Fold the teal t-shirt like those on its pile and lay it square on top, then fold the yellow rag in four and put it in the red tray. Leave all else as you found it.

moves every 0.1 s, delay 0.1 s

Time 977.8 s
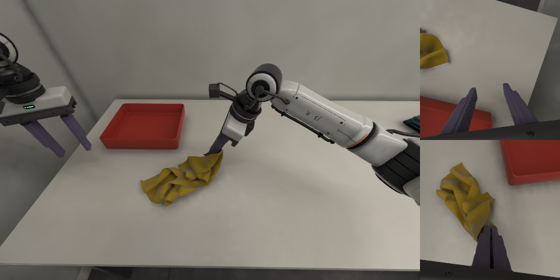C545 R498599339463592512536503593002e584558294 L402587329500600500410500457052e368536264 E500545

R501500500493516502500 L519503502500487500500
R501500500492517501500 L519503502500488500500
R501500501492517501500 L518503502500488500497
R501500501493516502500e496505500 L519503502500488500500
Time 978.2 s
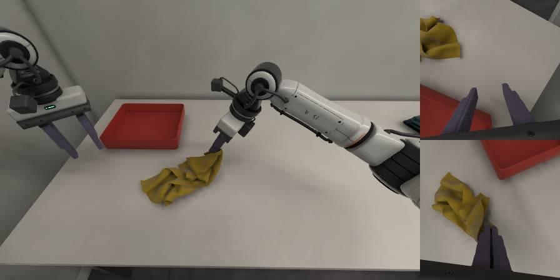C545 R498599339464593510558514580002e583559294 L410588329500600500420500441049e371537268 E500545

R502500500493516502500 L519502502500488500500e506498509
R502500500492516502500 L519503502500488500500
R501500501492517501500 L518502502500488499497
R501500500492517501500 L518503502500488499500
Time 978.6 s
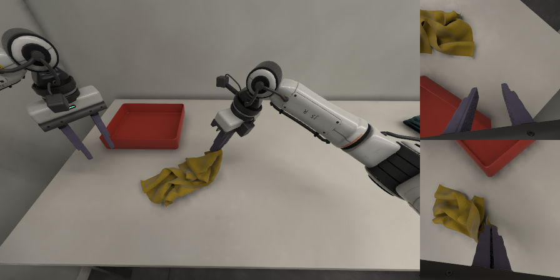C545 R499599339463593508575524561002e582560294 L418590330499600500432500427046e374537272 E500545

R501499500493516502500 L517503502500488500500
R501500500493516502500 L516503502500488500500
R501501500492516501500 L515503502500487500500
R501500500492517501500 L514504502500487500500
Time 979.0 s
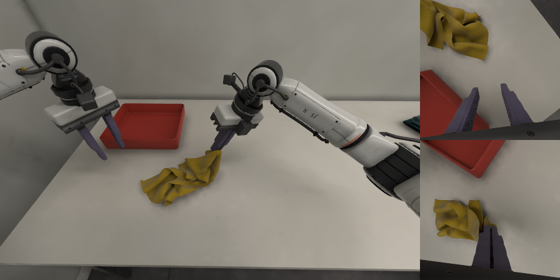C545 R499599339463593507587532537002e582561294 L425591331500600500447500415046e377538276 E500545

R502500500493517501500 L514504502500488500497
R502500500493517500500 L515504502501488500500
R502500500493516500500 L516505502501488500500
R502500500493516500500 L516506502500488499500
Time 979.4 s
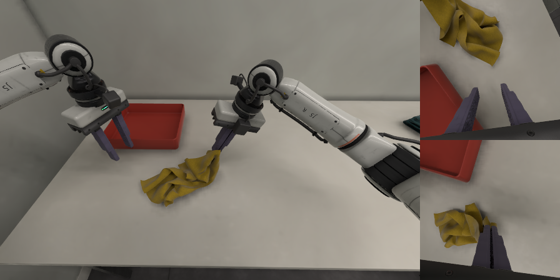C545 R500599339464593506593535510002e581561294 L432593332500600500464500407046e380539280 E500545

R502500499493517500500 L516507503500488499500
R502500499493517500500 L516507503500488500500
R502500500493516500500 L517507503500488500500
R502500500493516500500 L516507502500487500500
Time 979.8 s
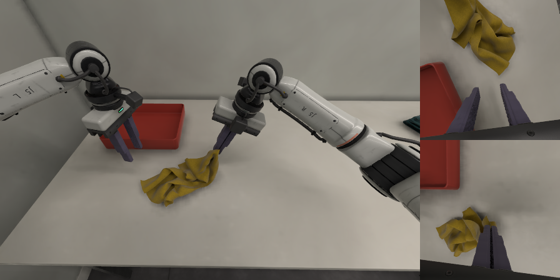C545 R501599339465594505592535482002e581562294 L439596333500600500482500402043e385540284 E500545

R502500499493517500500 L516508502500487500497
R502500499493517500500 L516508502500488500500
R502500500494516501500 L515508503500488500500
R502500500493516500500 L514508503501488500500
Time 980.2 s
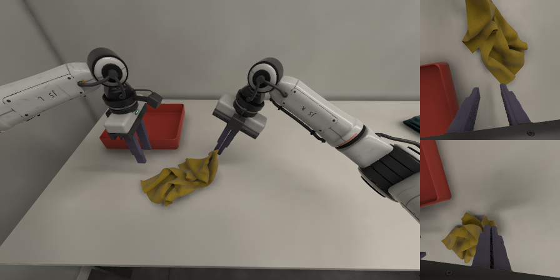C545 R502599339466594503584532456002e581562294 L446599334500600499502499400040e390542287 E500545

R502500500493517500500 L514507502501488500500
R501499500493517500500 L513506502500488500500
R502500499493517500500 L512506502500488500500
R501500500493517500500 L510506502500488500497
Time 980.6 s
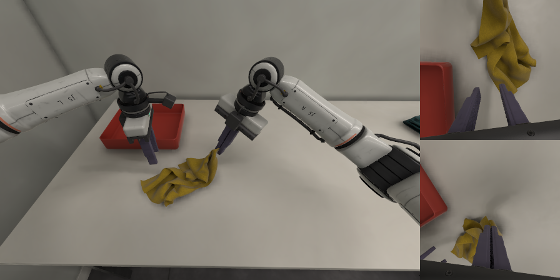C545 R502599339466594502569526433002e580563294 L452602335500600500520500402040e394544290 E500545

R501500500493516500500 L509505501500488499500
R501500500493516501500 L508504501500487499500
R501500499493517501500 L506503501501488500500
R501500499493517500500 L505502501501488500500
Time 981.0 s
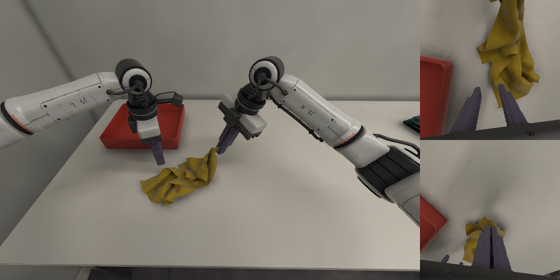C545 R503599339466594500549518415002e580563294 L456604336500600500539500408037e396545291 E500545

R500500500494515500500 L503502500500489500500
R500500500496509500500 L501501501500493500500
hold
R500500500
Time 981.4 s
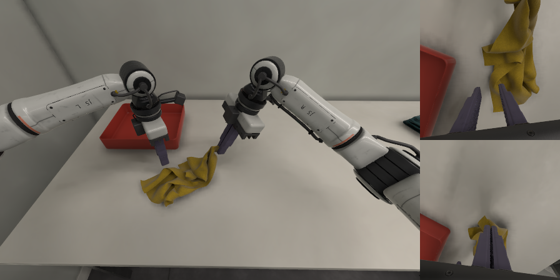C545 R503599338466594499533511406002e579564294 L457605336500600500551500414037e397545292 E500545

hold
hold
L504502501499501500497
L509505503
L514509505499502499500
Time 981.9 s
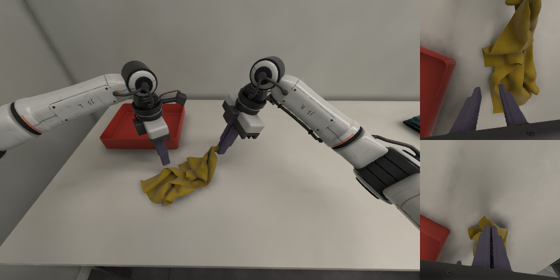C545 R503599338466594499534512406002e579564294 L459606337500600499550499413037e399546293 E500545

L519512506499502499500
L521514507498501499500
L520516507498502499496
L516516506499502499500
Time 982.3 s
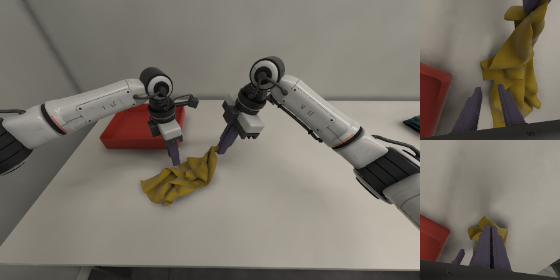C545 R503599338466594499534512407002e579564294 L467612340501600496547496412030e407548296 E500545

L512514504500501499500
L506514502500501499500
L502515501
L500515500
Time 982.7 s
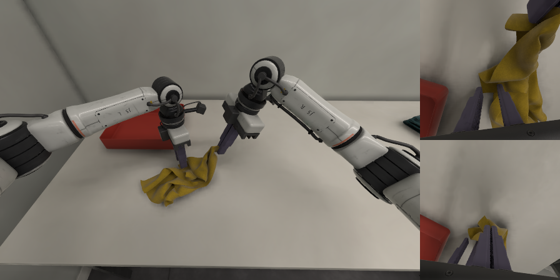C545 R503599338466594499534512407002e579564294 L470619341502600495546495411030e410551297 E500545

L500514500
R500500500500501500500 L500511500
L500507500
L500503500
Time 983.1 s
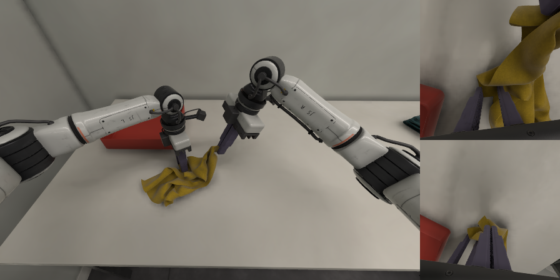C545 R503599338466594500533512406002e579564294 L470623341502600495546495411030e411554296 E500545

hold
hold
hold
L500502500500500500495
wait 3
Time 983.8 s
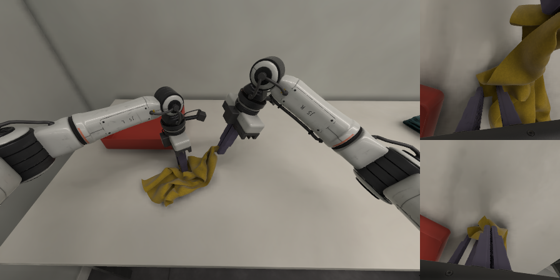C545 R503599338466594500533512406002e579564294 L470623341503600496546495411025e411554296 E500545

L500501499500500500495
L501501498
L501501498500500500495
L501501498
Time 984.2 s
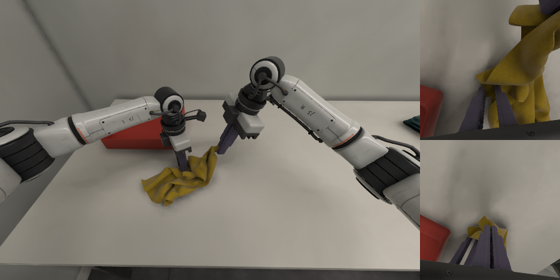C545 R503599338466594500533512406002e579564294 L471623341503600496546495411015e410554296 E500545

L501501498499500500495
L501501497
L501501497500500500497
L501501497
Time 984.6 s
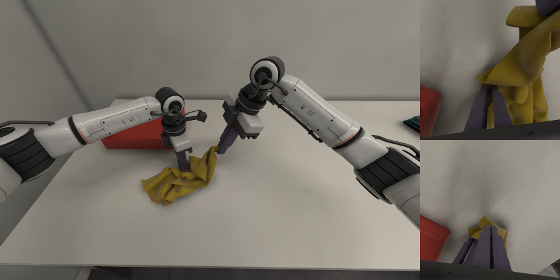C545 R503599338466594500533512406002e579564294 L471623340503600495546495411004e410554296 E500545

L501501498500500500495
L501501498
L501501497
L501501497
